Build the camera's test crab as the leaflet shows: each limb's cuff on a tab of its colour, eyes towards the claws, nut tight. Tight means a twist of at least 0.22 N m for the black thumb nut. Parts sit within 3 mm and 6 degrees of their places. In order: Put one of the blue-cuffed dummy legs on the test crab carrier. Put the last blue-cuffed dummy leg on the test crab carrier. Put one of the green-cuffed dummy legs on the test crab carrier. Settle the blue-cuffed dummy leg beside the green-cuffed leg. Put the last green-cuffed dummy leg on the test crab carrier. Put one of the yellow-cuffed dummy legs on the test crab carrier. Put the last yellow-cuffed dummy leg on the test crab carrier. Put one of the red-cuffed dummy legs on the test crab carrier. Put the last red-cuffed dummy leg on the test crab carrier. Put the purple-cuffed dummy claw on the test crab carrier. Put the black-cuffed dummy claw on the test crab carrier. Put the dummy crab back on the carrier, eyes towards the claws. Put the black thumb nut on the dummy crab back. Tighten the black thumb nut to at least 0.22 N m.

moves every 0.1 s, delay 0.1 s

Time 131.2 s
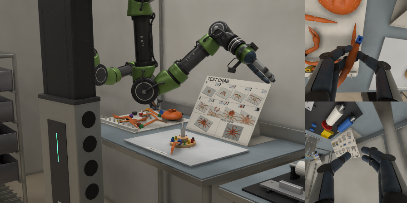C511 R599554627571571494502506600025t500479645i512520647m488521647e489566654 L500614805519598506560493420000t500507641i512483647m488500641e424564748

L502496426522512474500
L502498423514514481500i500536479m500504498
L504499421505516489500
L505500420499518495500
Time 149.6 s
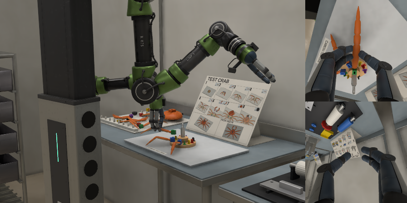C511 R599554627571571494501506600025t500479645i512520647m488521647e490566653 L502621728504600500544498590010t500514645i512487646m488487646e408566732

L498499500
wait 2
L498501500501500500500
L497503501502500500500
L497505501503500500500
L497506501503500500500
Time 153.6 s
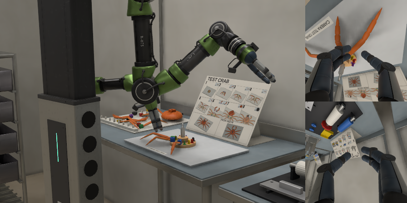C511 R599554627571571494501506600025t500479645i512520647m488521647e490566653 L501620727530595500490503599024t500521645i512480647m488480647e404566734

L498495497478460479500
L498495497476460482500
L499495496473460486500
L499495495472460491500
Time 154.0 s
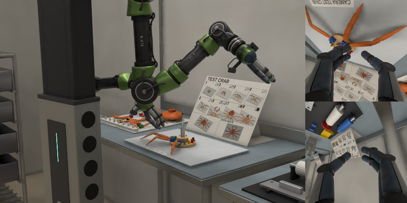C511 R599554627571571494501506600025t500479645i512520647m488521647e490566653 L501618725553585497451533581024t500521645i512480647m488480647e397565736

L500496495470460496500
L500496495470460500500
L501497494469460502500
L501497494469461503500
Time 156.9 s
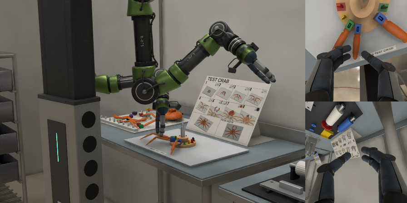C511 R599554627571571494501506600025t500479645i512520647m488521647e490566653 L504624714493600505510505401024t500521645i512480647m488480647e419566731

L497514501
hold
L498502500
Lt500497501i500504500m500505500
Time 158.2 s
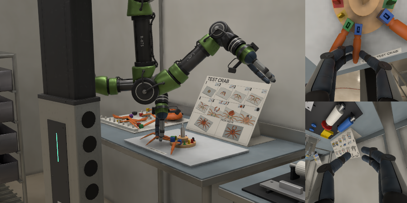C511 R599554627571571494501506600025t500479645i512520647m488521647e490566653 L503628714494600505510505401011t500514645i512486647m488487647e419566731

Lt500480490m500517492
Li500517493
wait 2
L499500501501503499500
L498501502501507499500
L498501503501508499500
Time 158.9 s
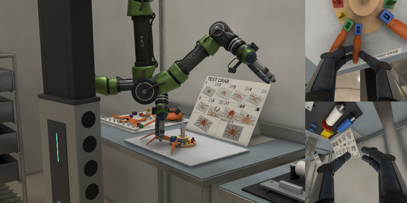C511 R599554627571571494501506600025t500479645i512520647m488521647e490566653 L503628714494600505509505401010t500513645i512486646m488487646e419566731

hold
hold
hold
hold
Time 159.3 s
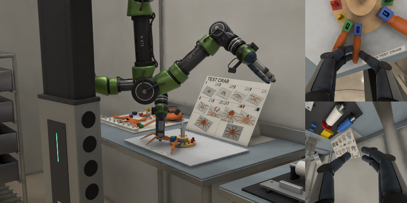C511 R599554627571571494501506600025t500479645i512520647m488521647e490566653 L503629715495600506502506400010t500513645i512486647m488487646e419566731

L499500501500502500500
Lt500485494i500513495m500513495
L499500501500502500500t500495498i500505498m500504498
Lt500501500i500499500m500499500
Lt500502500i500498500m500498500
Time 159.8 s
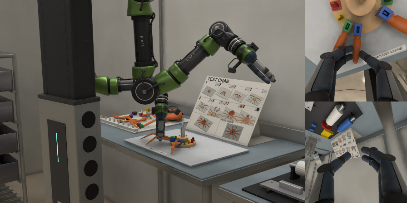C511 R599554627571571494501506600025t500479645i512520647m488521647e490566653 L503629715495600506500506400011t500514645i512486647m488486646e420566731

Lt500503500i500497500m500497500
Lt500503500i500496500m500496500
Li500497500m500497500
Lt500502500
Lt500502500m500499500
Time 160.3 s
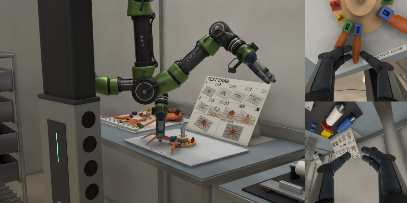C511 R599554627571571494501506600025t500479645i512520647m488521647e490566653 L503629715495600506500506400020t500518645i512481647m488482647e420566731

Lm500499500
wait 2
L499489500500501499500t500501500i500499500m500499500
L498478502500502498500
L496473512499510493500
L493476525498518487500
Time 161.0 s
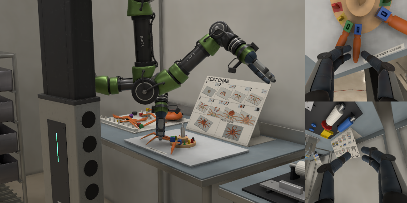C511 R599554627571571494501506600025t500479645i512520647m488521647e490566653 L503626715496600506499506400023t500520645i512480647m488481647e419566731

L490484536499526480500
L489491542501530475500
L488497542506532472500
L489499542511533472500
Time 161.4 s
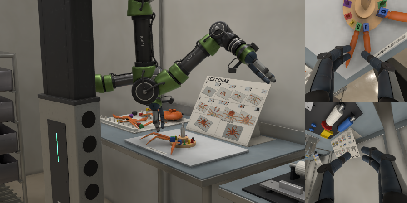C511 R599554627571571494501506600025t500479645i512520647m488521647e490566653 L502620725517599503475507403023t500521645i512480647m488480647e411566731

L489500540517533473500
L490500540522533477500
L490501541527534483500
L492500542531534490500
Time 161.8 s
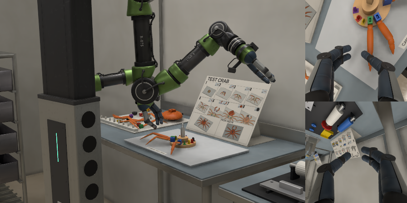C511 R599554627571571494501506600025t500479645i512520647m488521647e490566653 L499619739548588505448533422023t500521645i512480647m488480647e398565728

L492500542534533498500
L493500542535533504500
L493499542535533508500
L494499542534533510500
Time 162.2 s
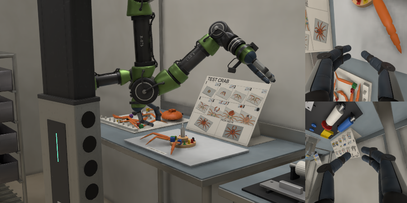C511 R599554627571571494501506600025t500479645i512520647m488521647e490566653 L496619753558580515428559464023t500521645i512480647m488480647e395564726

L493499543532533513500
L494499544530533516500
L494499545525535519500
L494499546519536521500
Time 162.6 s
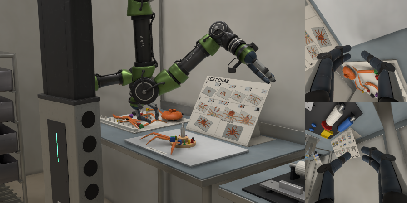C511 R599554627571571494501506600025t500479645i512520647m488521647e490566653 L494619768554581522416552516023t500521645i512480647m488480647e397565727

L494499547512537521500
L494499548506536519500
L494500549500536515500
L494500550497535511500
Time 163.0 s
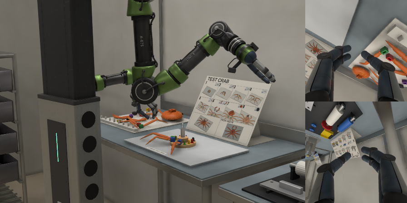C511 R599554627571571494501506600025t500479645i512520647m488521647e490566653 L492619783542589515423527557023t500521645i512480647m488480647e404566728

L493502549496532506500
L494504546498527502500
L496509536499518500500
L498512525501510499500
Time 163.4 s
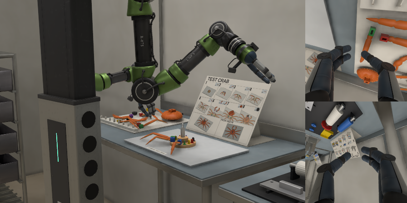C511 R599554627571571494501506600025t500479645i512520647m488521647e490566653 L490620799536593496447524581023t500521645i512480647m488480647e412566732

L500510513
hold
hold
L499500500500500500500
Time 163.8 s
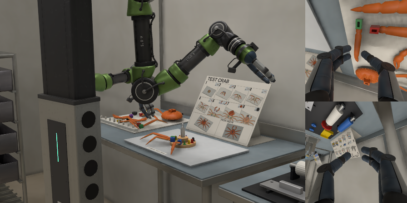C511 R599554627571571494501506600025t500479645i512520647m488521647e490566653 L490624805536593493455524586023t500521645i512480647m488480647e415566735

hold
hold
hold
L501507500
L503515500
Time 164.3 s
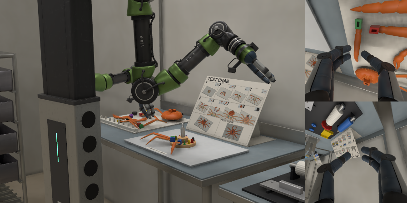C511 R599554627571571494501506600025t500479645i512520647m488521647e490566653 L490624806536593493455524586023t500521645i512480647m488480647e415566735

L505521499
L505521498
L504514498
L501507499500500500500
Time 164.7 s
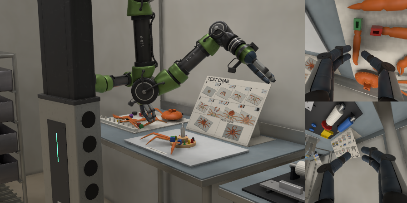C511 R599554627571571494501506600025t500479645i512520647m488521647e490566653 L491630805536593492455524586023t500521645i512480647m488480647e416566736

hold
Lt500496500i500505500m500504500
Lm500505500
Lt500496500i500505500m500505500
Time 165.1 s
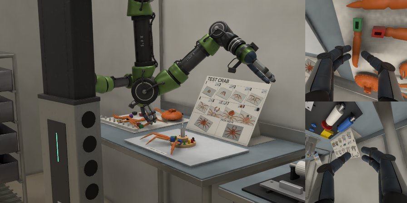C511 R599554627571571494501506600025t500479645i512520647m488521647e490566653 L492632805536593492455524586022t500520645i512481647m488481647e417566736

Lt500496500i500506500m500505500
Lt500496500i500506500m500505500
Lt500501500i500501500m500502500
Lt500493497i500506497m500506497
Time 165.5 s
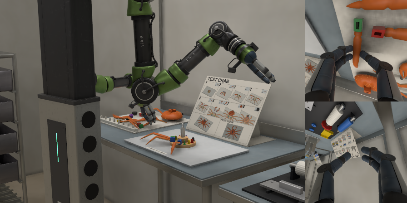C511 R599554627571571494501506600025t500479645i512520647m488521647e490566653 L492632805536593492455524586013t500516646i512486648m488486647e417566736

Lt500485493i500512494m500511495
Lt500478489i500516492m500515493
Lt500479490i500515493
Lt500480491i500515494
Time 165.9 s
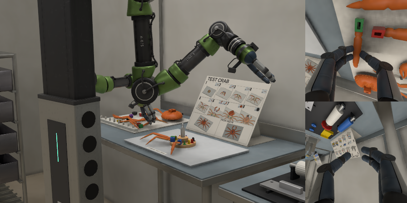C511 R599554627571571494501506600025t500479645i512520647m488521647e490566653 L492632805536593492455524586011t500515644i512487646m488488646e417566736

hold
hold
L499487500
L499473499
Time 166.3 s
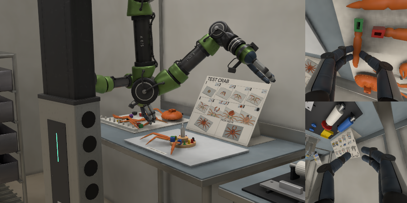C511 R599554627571571494501506600025t500479645i512520647m488521647e490566653 L492632805536593492455524586010t500515644i512487646m488488646e417566736

L500454498501502500500
L501441494503504501500
L506435481510509500500
L510437465517514499500
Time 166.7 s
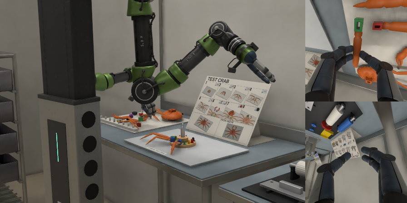C511 R599554627571571494501506600025t500479645i512520647m488521647e490566653 L492619805535593493456523587010t500515644i512487646m488488646e416566735

L514446449523519496500
L516455440527522494500
L518467435528525491500
L519476432527527489500
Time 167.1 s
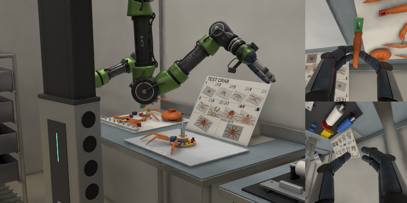C511 R599554627571571494502506600025t500479645i512520647m488521647e490566653 L496600791538592508473502596010t500515644i512487646m488488646e406566728

L520485430524530489500
L521491428521532490500
L522495427516534493500
L523498426513536496500
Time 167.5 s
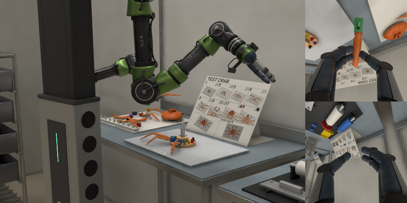C511 R599554627571571494502506600025t500479645i512520647m488521647e490566653 L504594769552583520503475597010t500515644i512487646m488488646e390563728

L523500426511537498500
L522501426510537500500
L522501427508537503500
L523501428507536507500
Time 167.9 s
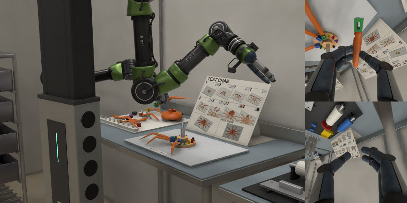C511 R599554627571571494501506600025t500479645i512520647m488521647e490566653 L512593745560580509539461583010t500515644i512487646m488487646e386562734

L523500431505535513500
L523500434503534519500
L523500436500533526500
L524502436499532530500
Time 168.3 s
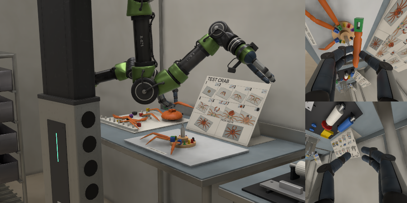C511 R599554627571571494502506600025t500479645i512520647m488521647e490566653 L519593722549587493572463558010t500515644i512487646m488487646e396565735

L525505435498532533500
L524510436498531533500
L520527445498528529500
L515544457497525523500
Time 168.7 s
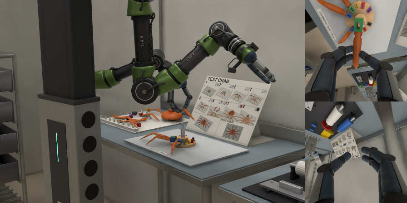C511 R599554627571571494502506600025t500479645i512520647m488521647e490566653 L527596701511598481596494528010t500514644i512487646m488487646e423565728

L507557474497517514500
L502559487498509507500
L499552496
L498540499
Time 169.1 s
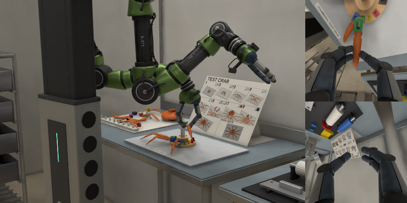C511 R599554627570571494501506600025t500479645i512520647m488521647e489566653 L531612689486597479599516506010t500514644i512487646m488487646e438562724

L498524500
L499512500
L499504500
Lt500482492i500516493m500515493
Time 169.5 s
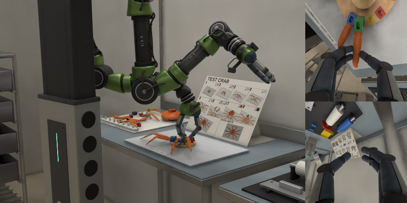C511 R599554627571571494501506600025t500479645i512520647m488521647e490566653 L531622689485597479599516505010t500514644i512487646m488487646e438562724

hold
hold
L498500500500500499500
L499502500500500498500
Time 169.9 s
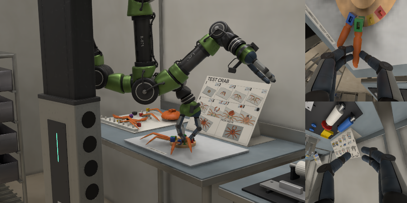C511 R599554627571571494501506600025t500479645i512520647m488521647e490566653 L531623689486597479599516506010t500515644i512487646m488488646e438562724

L499504500
L499506500500501499500
L498507500
L498507500
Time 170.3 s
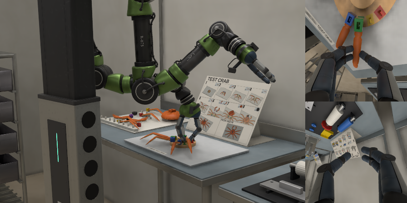C511 R599554627571571494501506600025t500479645i512520647m488521647e490566653 L531624689487597479599514505010t500515644i512487646m488488646e438562724

L499506500
L499507501
L499507500
L498507500
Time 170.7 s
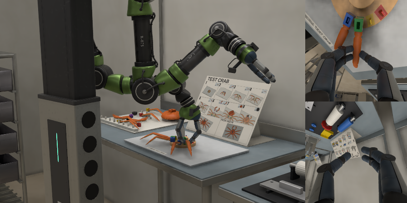C511 R599554627571571494501506600025t500479645i512520647m488521647e490566653 L531627689487597479599514505010t500515644i512487646m488488646e438562724

L498506500
L498505500
hold
hold
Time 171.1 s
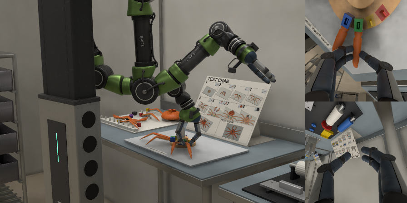C511 R599554627571571494501506600025t500479645i512520647m488521647e490566653 L531629689487597479599514505010t500515644i512487646m488488646e438562724

Lt500484493i500514494m500513494
Lt500492497i500507498m500506498
Lt500501500i500499500m500499500
Lt500502500i500498500m500498500
Lt500503500i500497500m500497500
L499500500
hold
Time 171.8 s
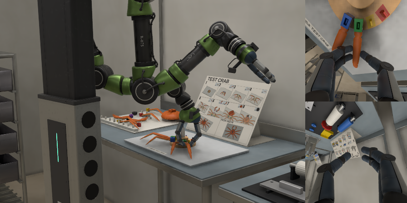C511 R599554627571571494501506600025t500479645i512520647m488521647e490566653 L531629689487597479599514505015t500517644i512485646m488485646e438562724

Li500498500m500498500
Li500498500m500497500
Lt500501501i500498500
Lt500502501
Li500499500m500499501
hold
L499496501t500500501
L500486503t500499500m500501500
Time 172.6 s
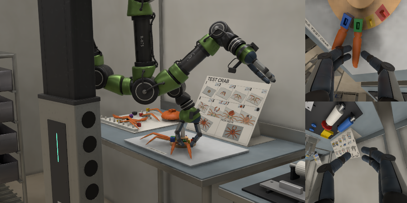C511 R599554627571571494501506600025t500479645i512520647m488521647e490566653 L531629689487597479599514505022t500520645i512481646m488481647e438562724

L500474506500496500500t500499500
L496463513502486500500
L491457520503475499500
L485458526503464497500
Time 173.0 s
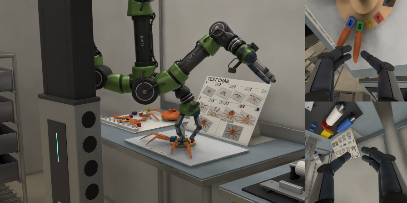C511 R599554627571571494501506600025t500479645i512520647m488521647e490566653 L531621692489597479598514513021t500519646i512481646m488481647e437562724

L481463530502457495500
L478470532501454492500
L478476533499452491500
L478482533498452490500
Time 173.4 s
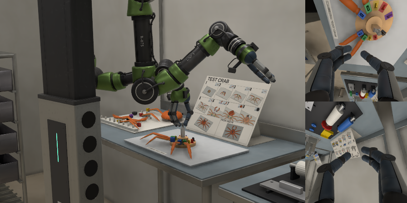C511 R599554627571571494501506600025t500479645i512520647m488521647e489566653 L525609702505598479582508557021t500519646i512481646m488481647e427565727

L478487533496452489500
L478491532494452489500
L478493532492452489500
L479495531490452490500
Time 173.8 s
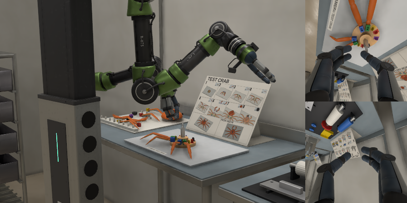C511 R599554627571571494501506600025t500479645i512520647m488521647e490566653 L519604712528594483540505592021t500519646i512481646m488481647e416566730

L479496531489453490500
L480497530487453491500
L480498530485454492500
L481499529483454492500
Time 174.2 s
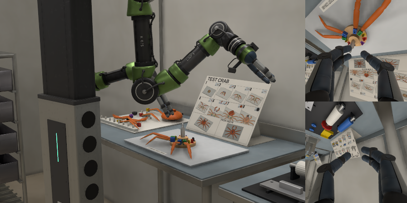C511 R599554627571571494501506600025t500479645i512520647m488521647e490566653 L512603723546588491488517598021t500519646i512481646m488481647e407566733

L481499529482454493500
L481500528480455493500
L481500528479456494500
L481500528478456494500
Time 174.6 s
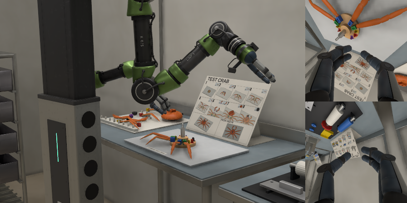C511 R599554627571571494501506600025t500479645i512520647m488521647e490566653 L507603733557582500444539573021t500519646i512481646m488481647e402565733

L482499528477456495500
L482499528476456496500
L482500527476457497500
L482500527476457497500
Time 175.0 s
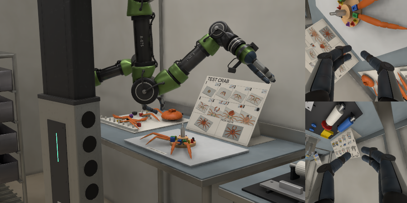C511 R599554627571571494501506600025t500479645i512520647m488521647e490566653 L501603742560580508421557524021t500519646i512481646m488481647e397565732

L483499527476457496500
L483499527476457495500
L483500527476457494500
L483500527476457493500
